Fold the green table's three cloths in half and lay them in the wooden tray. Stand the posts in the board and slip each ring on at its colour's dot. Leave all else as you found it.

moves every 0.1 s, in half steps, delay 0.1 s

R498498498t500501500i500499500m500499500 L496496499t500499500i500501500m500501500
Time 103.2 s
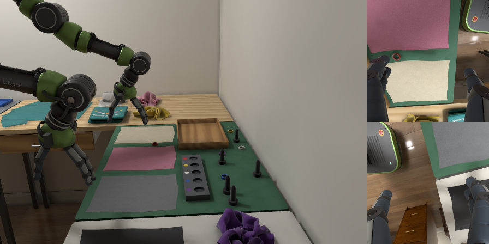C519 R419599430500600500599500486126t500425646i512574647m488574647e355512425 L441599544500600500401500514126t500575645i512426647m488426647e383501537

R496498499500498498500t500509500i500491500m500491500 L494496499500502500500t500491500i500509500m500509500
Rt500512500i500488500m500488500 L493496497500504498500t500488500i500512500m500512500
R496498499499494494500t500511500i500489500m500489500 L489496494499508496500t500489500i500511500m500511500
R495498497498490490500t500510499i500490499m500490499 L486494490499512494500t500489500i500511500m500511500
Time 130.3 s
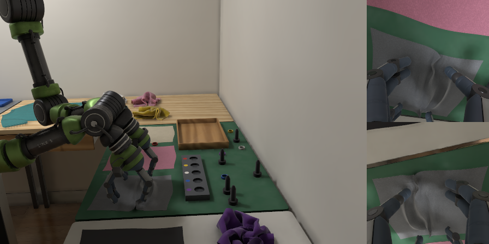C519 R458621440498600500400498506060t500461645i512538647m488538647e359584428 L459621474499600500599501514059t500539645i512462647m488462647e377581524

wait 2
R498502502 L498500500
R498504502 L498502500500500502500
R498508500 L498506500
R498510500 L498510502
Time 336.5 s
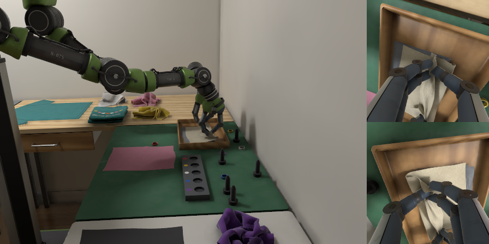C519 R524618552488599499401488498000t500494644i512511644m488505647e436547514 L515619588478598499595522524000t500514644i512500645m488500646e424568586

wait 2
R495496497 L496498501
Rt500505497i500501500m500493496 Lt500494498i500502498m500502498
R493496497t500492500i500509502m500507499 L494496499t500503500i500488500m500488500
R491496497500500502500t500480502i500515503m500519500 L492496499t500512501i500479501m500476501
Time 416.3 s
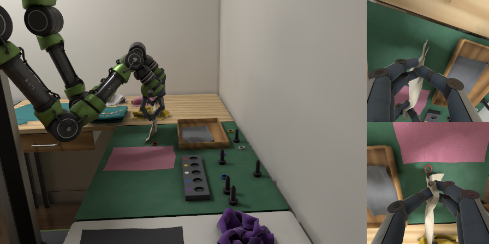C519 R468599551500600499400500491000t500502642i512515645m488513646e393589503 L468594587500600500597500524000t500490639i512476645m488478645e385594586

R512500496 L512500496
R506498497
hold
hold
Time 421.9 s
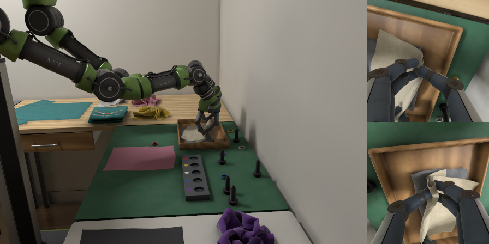C519 R521616551490600500401490496000t500502642i512515645m488513646e431557512 L529615588500600500599500515000t500490639i512476645m488478645e425568587

hold
hold
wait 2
R496494499 L496494499
R493490497 L492490499
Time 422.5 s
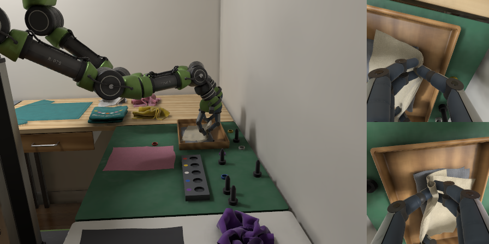C519 R522616551490600500401490496000t500502642i512515645m488513646e432555512 L530616588500600500599500515000t500490639i512476645m488478645e426567587

R491482497500500498500 L486480498
R488474498 L480472499502498500500
R484466498499500496500 L475464498
R481460497499500496500 L471458498500496500500
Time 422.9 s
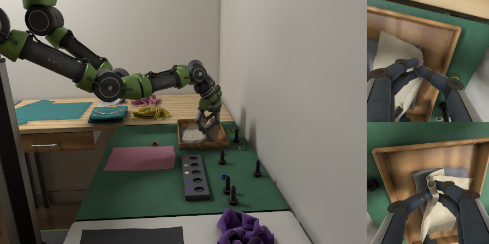C519 R521614551491600500400491496000t500502642i512515645m488513646e431557512 L528613588500600500599500515000t500490639i512476645m488478645e424568587

R481456497501500496500 L469454497
R479456497501500496500 L467454497
R477456497501500496500 L465454497500498500500
R473456498499500496500 L465454497
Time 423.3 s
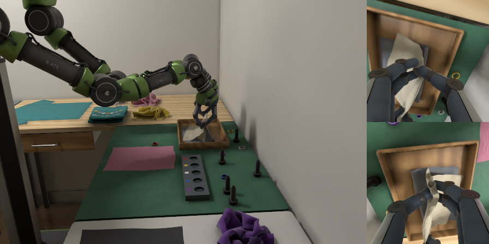C519 R518607551494600500400494496000t500502642i512515645m488513646e427562511 L523606588500600500599500517000t500490639i512476645m488478645e421572586

R471456496499500496500 L461454498500496502500
R469456497499500496500 L459456496
R467458497499500496500 L457454496
R465458497 L457456496500498500500
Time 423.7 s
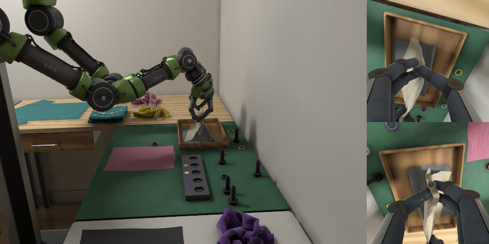C519 R515601551496600500400496496000t500502642i512515645m488513646e424565511 L518599588500600500598500518000t500490639i512476645m488478645e419574586

R463458497500500498500 L455456497
R463458497499500496500 L455456497500498500500
R465460497 L455458497
R463464497 L455462497500498502500
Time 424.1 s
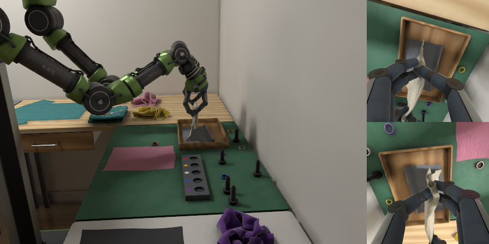C519 R509594550498600500400498496000t500502642i512515645m488513646e421568511 L511592587501600500598500519000t500490639i512476645m488478645e416576586

R461470498500500498500 L455470497500498502500
R457476496 L453476497
R455486497 L451486497500498500500
R451492495 L451492495500498500500
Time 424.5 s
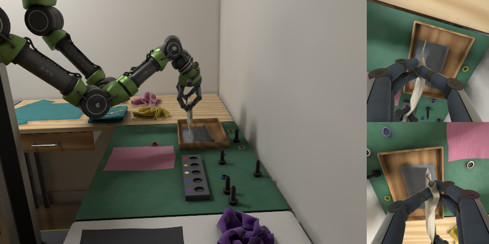C519 R503589550500600500400500496000t500502642i512515645m488513646e418571511 L504587587500600500598500520000t500490639i512476645m488478645e414578586

R451496497 L451496495
R451500497 L451498495500498502500
R453500497 L451500497
R453502497 L453502497500498500500
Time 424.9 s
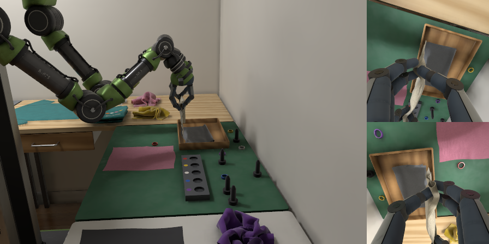C519 R496588550500600500400500496000t500502642i512515645m488513646e414575510 L496586587500600500598500521000t500490639i512476645m488478645e409582585

R459506496 L459506496500498500500
R465514495 L465512497
R473520498 L473520498
R477526497 L479526497
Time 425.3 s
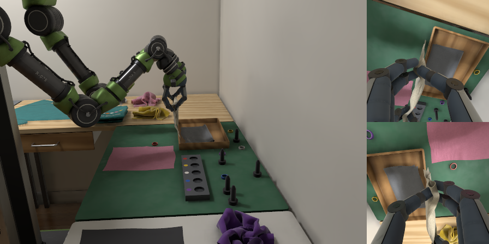C519 R488590549500600500400500496000t500502642i512515645m488513646e408579508 L489588586500600500597500522000t500490639i512476645m488478645e403585585

R482530499 L484528498
R486532498 L486530498
R492530499 L490528500
R498528498 L496526499
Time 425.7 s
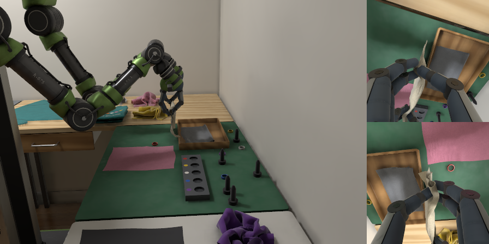C519 R486594549500600499400500496000t500502642i512515645m488513646e406581507 L486592586500600500597500522000t500490639i512476645m488478645e400587585

R506528499 L506522499
R514526498 L514520500
R520524499 L520516499
R524522500 L524514500
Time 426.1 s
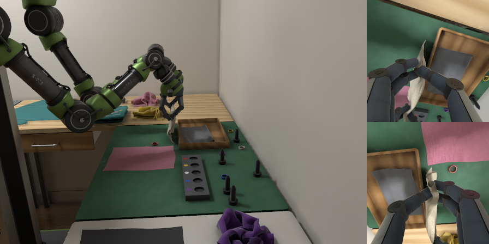C519 R487599549500600499400500496000t500502642i512515645m488513646e405582506 L487596586500600500597500522000t500490639i512476645m488478645e398588586

R524522500 L524514500500502500500
R524520500 L526514500
R526520500 L526516500
R528518500 L526514500
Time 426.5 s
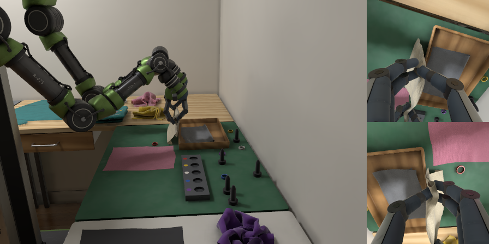C519 R492603550500600499400500496000t500502642i512515645m488513646e407581507 L492599586499600500598501522000t500490639i512476645m488478645e401587586

R528516500 L528514500
R528514500 L528514500
R528514500 L528516500502502498500
R530514499 L528516500
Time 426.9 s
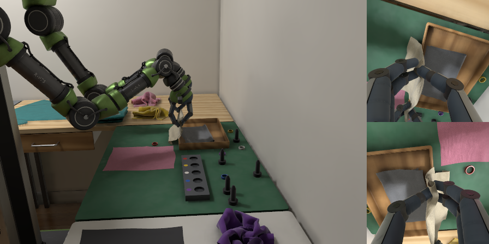C519 R496606550500600499400500496000t500502642i512515645m488513646e409579507 L496602587499600500598501521000t500490639i512476645m488478645e403586586

R528512500 L528516500
R526514500 L526516500
R522514501 L524518500
R522514501 L520520501500502500500
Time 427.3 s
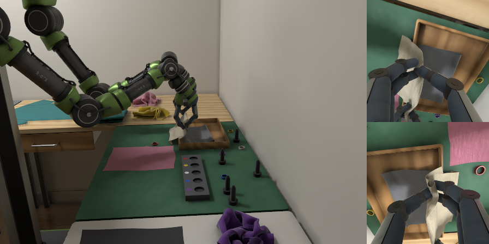C519 R501609550500600499400500496000t500502642i512515645m488513646e412577508 L501605587500600500598500521000t500490639i512476645m488478645e405584586

R520512499 L520520499
R518512499502500498500 L518522499
R516512500 L518520499
R516512500 L516522500500502498500
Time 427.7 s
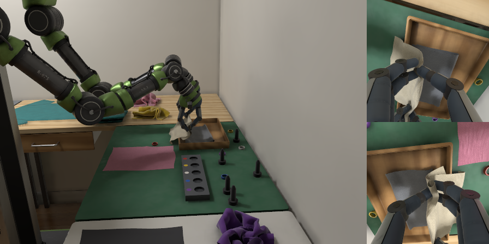C519 R505611550500600499400500496000t500502642i512515645m488513646e414575508 L505608587500600500598500520000t500490639i512476645m488478645e407583586

R514512500 L514520500
R512510498 L512518500
R510508498 L508512501
R506504499 L506508499
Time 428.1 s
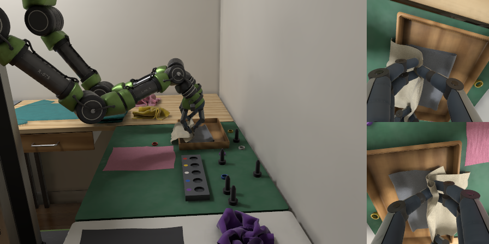C519 R507613550500600500400500496000t500502642i512515645m488513646e415574508 L508612587500600500598500519000t500490639i512476645m488478645e408582586

L502502500500500500500
hold
hold
hold
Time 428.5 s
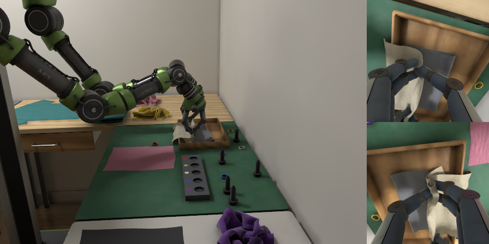C519 R508614550500600500400500496000t500502642i512515645m488513646e416574508 L509613587500600500598500519000t500490639i512476645m488478645e408582586

hold
R500500498 L500500498
R504500499 L502500498
R508502499 L506502499
R512502500 L510502498500502500500
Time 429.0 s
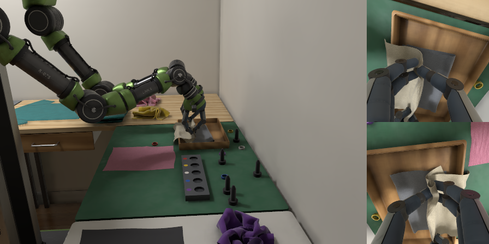C519 R509614550500600500400500496000t500502642i512515645m488513646e416574508 L509613587500600500598500519000t500490639i512476645m488478645e408582586

R514504500 L512506500
R518504499 L514506500
R520506499 L514508500
R520506499 L516506500
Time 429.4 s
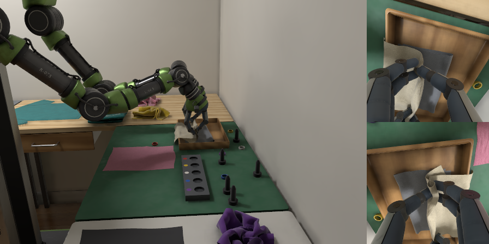C519 R512615551500600500400500496000t500502642i512515645m488513646e419571509 L511614587500600500598500518000t500490639i512476645m488478645e410581586

R518504499 L514506500
R516504500 L512504500
R512502498 L508504501
R508500499 L506502499
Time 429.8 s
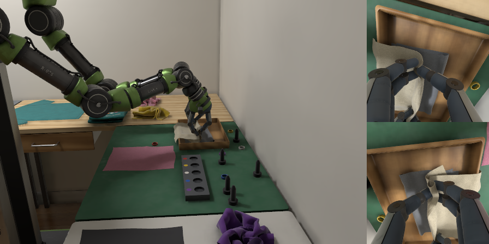C519 R515616551500600500400500496000t500502642i512515645m488513646e421569509 L514616587500600500598500518000t500490639i512476645m488478645e412580586

hold
hold
hold
hold
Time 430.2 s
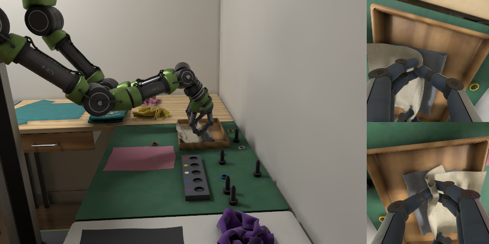C519 R516616551500600500400500496000t500502642i512515645m488513646e421568510 L515616587500600500598500518000t500490639i512476645m488478645e413579586

hold
R496496499 L496494499
R491492497 L494490499
R486482498 L488482498
R479474497 L482472499
R473466498 L475464498
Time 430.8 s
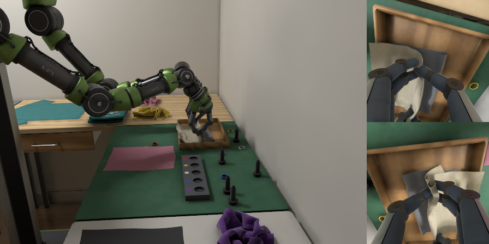C519 R515615551501600500400501496000t500502642i512515645m488513646e420570509 L514614587500600500598500518000t500490639i512476645m488478645e412580586

R467462497 L471458498500498500500
R465458497 L471456498
R465456497 L471454498
R465456497 L471452496
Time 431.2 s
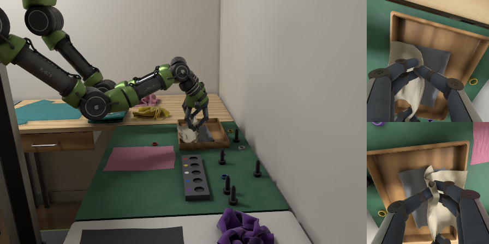C519 R510609550501600500400501496000t500502642i512515645m488513646e417572509 L510608587500600500598500519000t500490639i512476645m488478645e410581586

R465456497 L469452497500498502500
R465452497 L467450497
R467450499 L467448497
R467448497 L467448497500498500500
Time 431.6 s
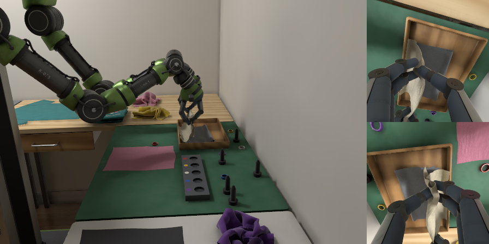C519 R505603550501600500400501496000t500502642i512515645m488513646e415574509 L506601587500600500598500520000t500490639i512476645m488478645e409581586

R469448497 L469448497
R467450497 L467450497500498500500
R467454497 L467454497
R463464497 L463462497500498502500
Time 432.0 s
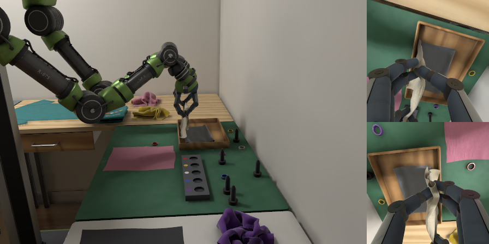C519 R500595550501600500400501496000t500502642i512515645m488513646e414575509 L501593587500600500598500521000t500490639i512476645m488478645e409582586

R461472498 L461472498
R457484498 L457484496
R455494497 L455494497500498500500
R455504497 L457502496
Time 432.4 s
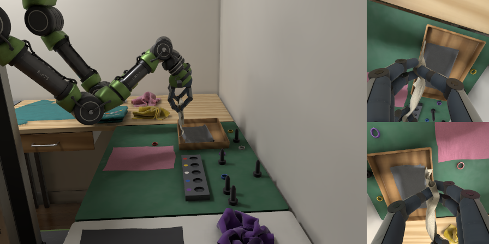C519 R494590550501600500400501496000t500502642i512515645m488513646e411577509 L494588586500600500598500521000t500490639i512476645m488478645e406583585

R461508496 L461508496
R467516497 L467514497
R475522498500500502500 L475520498
R482528499 L484524498
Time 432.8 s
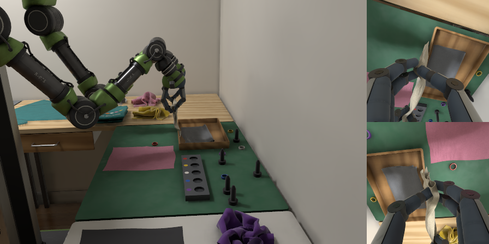C519 R488591550501600500400501496000t500502642i512515645m488513646e408579508 L488589586500600500598500522000t500490639i512476645m488478645e402586585

R488530498 L488526500
R496530499 L496526499
R502528498 L502524500
R510528498 L508522499
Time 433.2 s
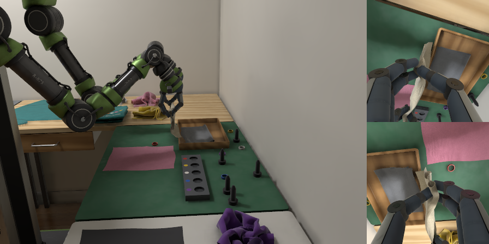C519 R486596549500600500400500496000t500502642i512515645m488513646e405582507 L486593586500600500598500522000t500490639i512476645m488478645e399588585

R516526500 L514518500
R520524499 L520516499
R522522501 L522514501
R524522500 L524514500
